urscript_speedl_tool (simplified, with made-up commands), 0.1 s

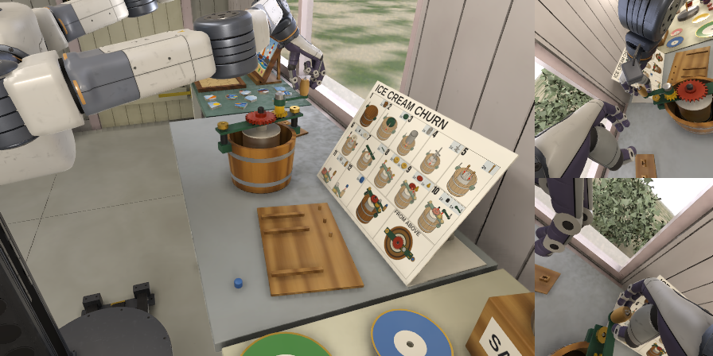R 101 310 983, -1 100 -2, 95 1 30, 33, tips 15 23 125, 24 70 125, 6 72 126, -10 41 60, -22 40 54. L 20 230 1123, 0 100 0, -85 0 53, 34, tips 15 -22 124, 24 -71 125, 6 -71 126, -10 -40 66, -22 -39 59. Base. Camera 1341, 0 53 85, 100 0 0

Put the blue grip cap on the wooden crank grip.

right: speedl(in_tool([-0.002, 0.004, -0.034, 0.00, 0.00, 0.00]), a=5)
right: rq_move(170)
right: set_thumb([-0.001, 0.012, 0.000])
right: set_index([0.000, 0.000, 0.000])
right: set_middle([0.000, 0.000, 0.000])
right: set_ring([0.000, 0.000, 0.000])
right: set_little([0.007, -0.014, 0.022])
left: speedl(in_tool([0.000, 0.000, 0.000, 0.00, 0.00, 0.00]), a=5)
left: rq_move(164)
left: set_thumb([0.000, 0.000, 0.000])
left: set_index([0.000, 0.000, 0.000])
left: set_middle([0.000, 0.000, 0.000])
left: set_ring([0.000, 0.000, 0.000])
left: set_little([0.000, 0.000, 0.000])
set_base([0.000, 0.000, 0.00])
